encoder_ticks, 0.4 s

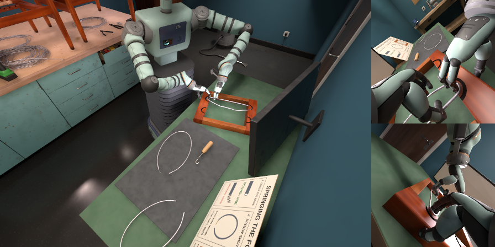R joints 65 25 -101 112 11 -80 120, 362 73 41, 29 21 -93, 74 57 36, 44, tips 13 12 104, 17 68 105, 4 70 105. L joints 68 60 -91 114 54 -35 51, 419 112 62, -6 -6 -100, -64 76 0, 18, tips 14 -18 90, 14 -61 91, 5 -36 62. Torso joints 262. Base. Camera 1043 -569 834, -53 38 -76, 57 82 1
2791,2330,894,3323,2172,1143,3408,44,13,12,104,17,68,105,4,70,105,2827,2730,1008,3347,2667,1654,2628,18,14,-18,90,14,-61,91,5,-36,62,262,0,0,2048

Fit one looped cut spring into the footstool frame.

2773,2337,888,3323,2118,1141,3426,24,15,42,97,17,46,101,4,55,102,2827,2728,1007,3344,2668,1656,2626,18,14,-18,90,14,-61,91,5,-36,63,262,0,0,2048
